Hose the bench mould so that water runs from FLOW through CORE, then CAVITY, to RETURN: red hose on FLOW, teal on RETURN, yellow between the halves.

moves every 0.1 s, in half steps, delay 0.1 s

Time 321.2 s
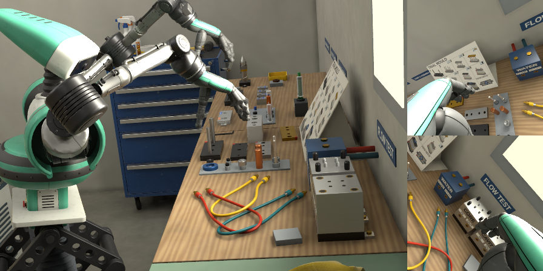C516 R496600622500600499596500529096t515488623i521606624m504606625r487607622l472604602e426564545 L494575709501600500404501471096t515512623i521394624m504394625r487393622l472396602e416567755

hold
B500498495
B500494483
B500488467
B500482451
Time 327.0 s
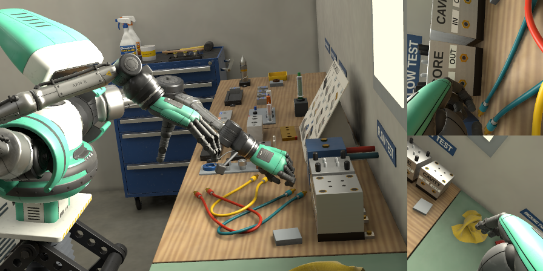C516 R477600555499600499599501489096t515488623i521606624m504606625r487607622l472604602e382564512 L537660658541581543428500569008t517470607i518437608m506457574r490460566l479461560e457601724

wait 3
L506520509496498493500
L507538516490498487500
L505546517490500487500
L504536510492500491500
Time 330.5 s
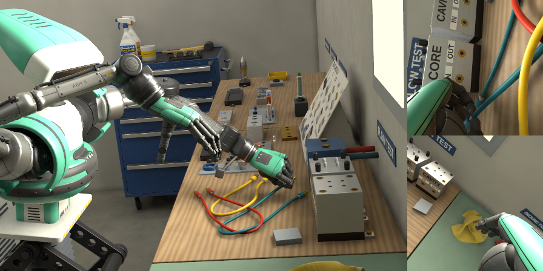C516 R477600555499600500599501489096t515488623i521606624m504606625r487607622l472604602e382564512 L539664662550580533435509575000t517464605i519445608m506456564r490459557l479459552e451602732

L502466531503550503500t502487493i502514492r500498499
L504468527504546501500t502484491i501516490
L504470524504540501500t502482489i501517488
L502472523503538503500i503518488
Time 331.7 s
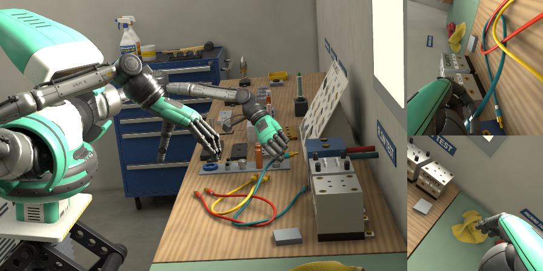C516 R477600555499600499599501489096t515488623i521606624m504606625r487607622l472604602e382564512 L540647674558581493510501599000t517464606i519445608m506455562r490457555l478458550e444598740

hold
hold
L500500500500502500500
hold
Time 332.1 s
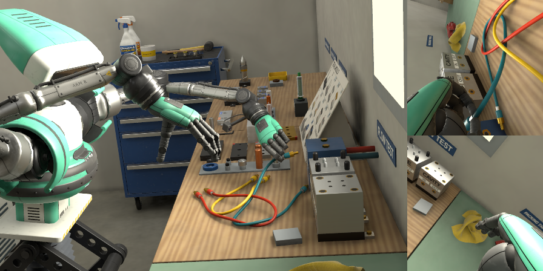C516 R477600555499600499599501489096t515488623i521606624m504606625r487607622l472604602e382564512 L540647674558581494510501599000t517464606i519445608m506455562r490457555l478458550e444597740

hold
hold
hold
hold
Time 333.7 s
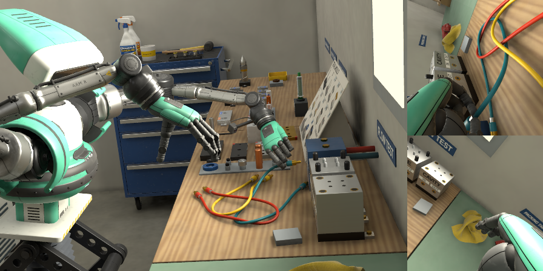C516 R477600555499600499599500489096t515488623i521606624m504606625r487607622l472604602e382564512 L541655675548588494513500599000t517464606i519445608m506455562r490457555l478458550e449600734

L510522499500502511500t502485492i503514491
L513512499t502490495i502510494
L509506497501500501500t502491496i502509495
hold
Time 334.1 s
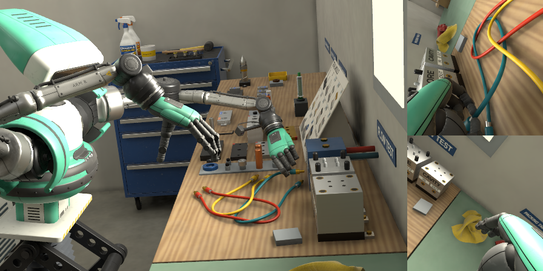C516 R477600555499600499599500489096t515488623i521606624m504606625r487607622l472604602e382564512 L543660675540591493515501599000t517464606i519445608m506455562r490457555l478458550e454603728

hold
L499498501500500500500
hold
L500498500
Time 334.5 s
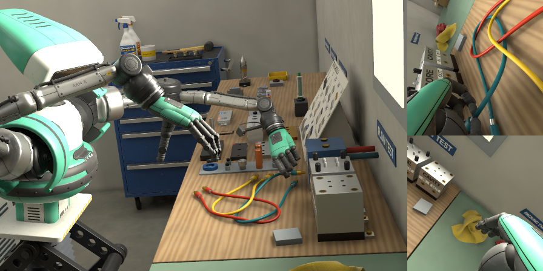C516 R477600555499600499599500489096t515488623i521606624m504606625r487607622l472604602e382564512 L544660675540591494515500599000t517464606i520445609m506455562r490457555l478458550e454603728

hold
L501498499499502499500
L503496500499504496500
L503496500500504494500
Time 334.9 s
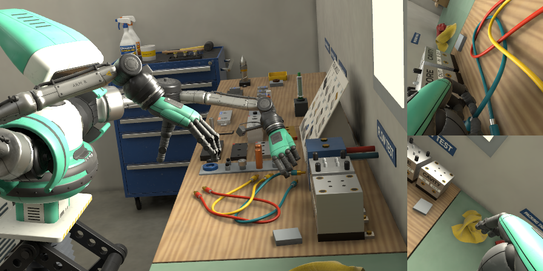C516 R477600555499600499599501489096t515488623i521606624m504606625r487607622l472604602e382564512 L544660675540591493515501599000t517464606i520445609m506455562r490457555l478458550e454603728

hold
L503500500
L504502499500502500500
L507504496
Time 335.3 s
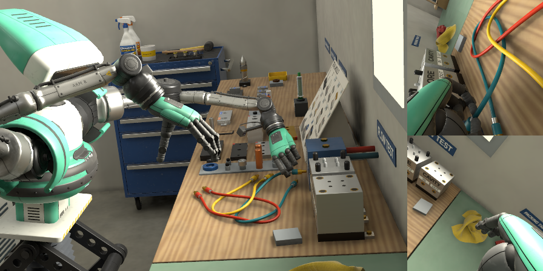C516 R477600555499600499599501489096t515488623i521606624m504606625r487607622l472604602e382564512 L545660675542590493517500599000t517464606i520445609m506455562r490457555l478458550e454603728

L509504494
L510502496
L511500500
L513498502
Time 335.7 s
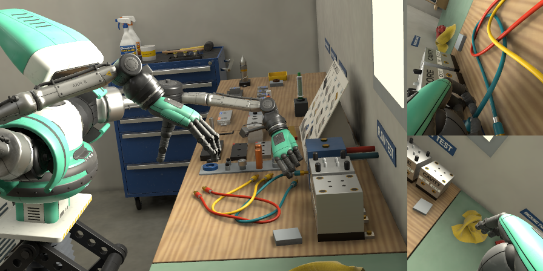C516 R477600555499600499599501489096t515488623i521606624m504606625r487607622l472604602e382564512 L546661674542590492518500598000t517464606i520445609m506455562r490457555l478458550e456604725

L517498500t501489494i500511493
L521498499t501487493i501513492
L523498500t501485492i500514491
L521500496t501484491i497514491
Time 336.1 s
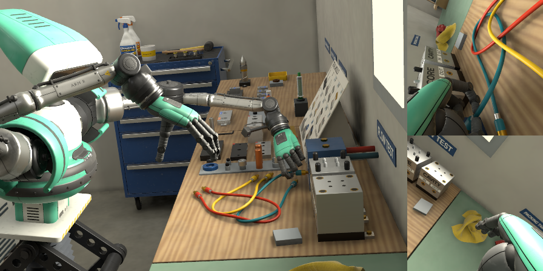C516 R477600556500600499599500489096t515488623i521606624m504606625r487607622l472604602e382564512 L548661675542590492517500598000t519464606i525446608m506455562r490457555l478458550e457604723

L525498500t502482491i502517489
L527498499t501482490i503518488
L525498500
L518500502i504518488
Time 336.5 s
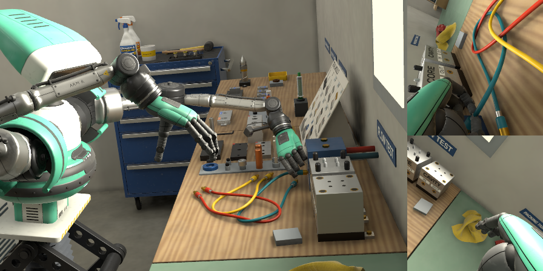C516 R476599555500600499599500489096t515488623i521606624m504606625r487607622l472604602e382564512 L550661674542590492518500598000t519464605i519445608m506455562r490457555l478458550e459605720

L510498502
L503498500e499490504
L496498499e496488510
L493496498
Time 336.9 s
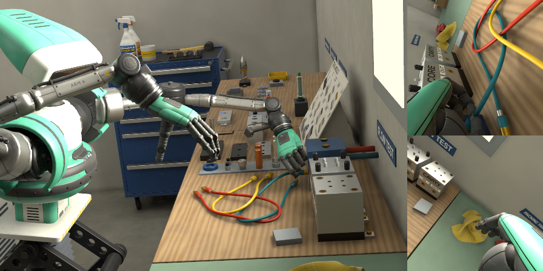C516 R477600555500600499599500489096t515488623i521606624m504606625r487607622l472604602e382564512 L550661674543590492518500598000t519464605i519445608m506455562r490457555l478458550e458605721

L493498498
Lt501485492i503515490
L496498499
Lt501483491i504516489
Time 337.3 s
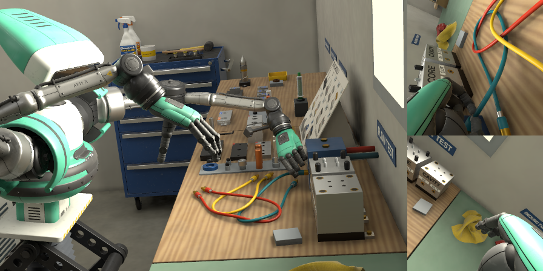C516 R477600555499600499599501489096t515488623i521606624m504606625r487607622l472604602e382564512 L550661674542590492517500598000t519464606i519445608m506455562r490457555l478458550e458604722

L497498500t502482489i504518487
L500498500
L503498500t501483490i504516488m500500501r500500501l500500501
Lt500491495i502508494m500501505r500502503l501502502
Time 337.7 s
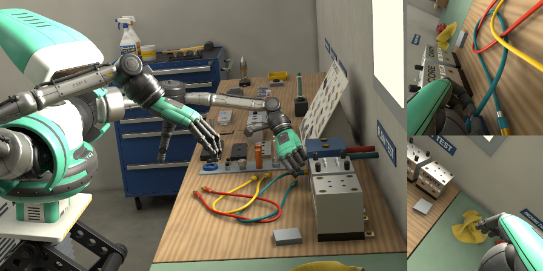C516 R477600555499600499599501489096t515488623i521606624m504606625r487607622l472604602e382564512 L550661674542590492518500598000t519464606i519445608m506455562r490457555l478458550e458604722

L501498501t499501499i500497498m500501508r500501505l501502505
Lt499506501i499492499m500501506r500502509l501502507
Lt499507502i499492499m500500506l500501507
Li499493500m500500502
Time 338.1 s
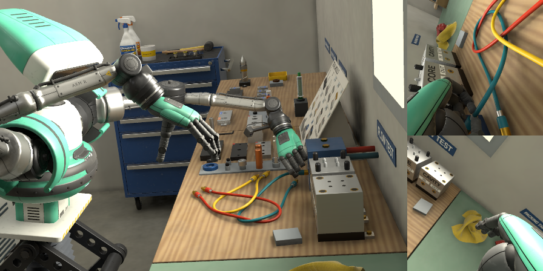C516 R477600555499600499599500489096t515488623i521606624m504606625r487607622l472604602e382564512 L550661674542590492518500598002t518465605i519441607m506456569r490459561l479460555e458604721

Lt500502500i500498500m500500502l500500503
Lt500499500i500500501m500500503l500500503
hold
Lt500499500
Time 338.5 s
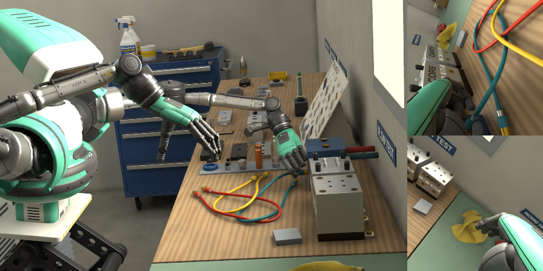C516 R477600555499600499599500489096t515488623i521606624m504606625r487607622l472604602e382564512 L550660674543590492518500598009t518470607i518436607m506456572r490459566l479461560e458604722

Li500501500
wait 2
L496476499l500499500
L489452497501496501500
L480442491503480500500
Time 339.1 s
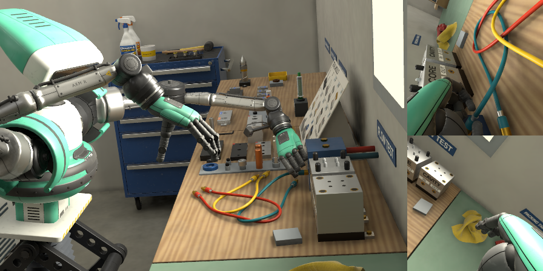C516 R477600555499600499599501489096t515488623i521606624m504606625r487607622l472604602e382564512 L550659674543590492518501598008t518469607i518436608m506456574r490459566l479461561e458603722

L472454483503464497500l500500499
L474474476502450493500e464448546
L479492470503442492500e477444525
L486502469503444492500e490446504
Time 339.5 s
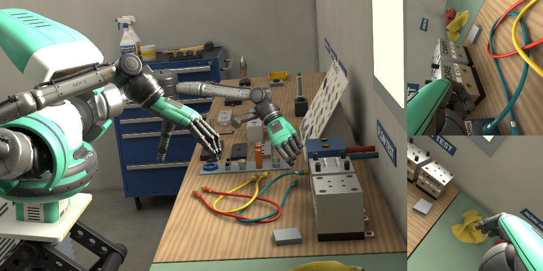C516 R477600555499600499599501489096t515488623i521606624m504606625r487607622l472604602e382564512 L545650671545589504495499600008t518469607i518436608m506456574r490459566l479461560e452595731

L488508470502448493500e502448487
L491508473502450493500e506466483
L489510474502450493500e514498480
L492510474502446493500e520518478
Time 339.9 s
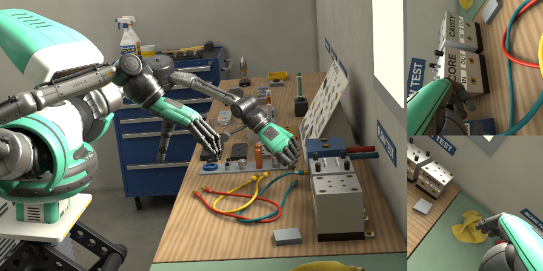C516 R477600555499600499599501489096t515488623i521606624m504606625r487607622l472604602e382564512 L543651666545587520462498593008t518469607i518436608m506456574r490459566l479461560e451585730

L493512470503442492500e529512461
L493522470506438492500
L495520472506440492500
L495522474506446494500
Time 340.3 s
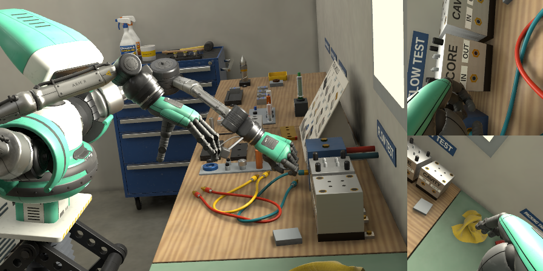C516 R477600556499600499599501489096t515488623i521606624m504606625r487607622l472604602e382564512 L540654661538584538430499572008t518469607i518436608m506456574r490459566l479461560e457588722

L496520482504458496500
L496516487506470497500
L497508494503482497500
L499502499
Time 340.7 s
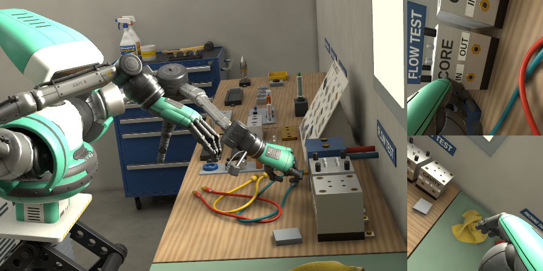C516 R477600555499600499599501489096t515488623i521606624m504606625r487607622l472604602e382564512 L539658657524581553409500542008t518469607i518436608m506456574r490459566l479461560e463591711

hold
hold
L500522508500496500500e501504496
L498544516501494499500
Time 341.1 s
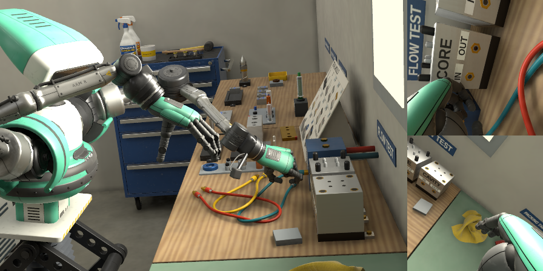C516 R477600555499600499599500489096t515488623i521606624m504606625r487607622l472604602e382564512 L539659657523581554408501539008t518469607i518436608m506456574r490459566l479461560e463591709

L498550516501494499500
L498542510501496499500
L500532506
L499526501
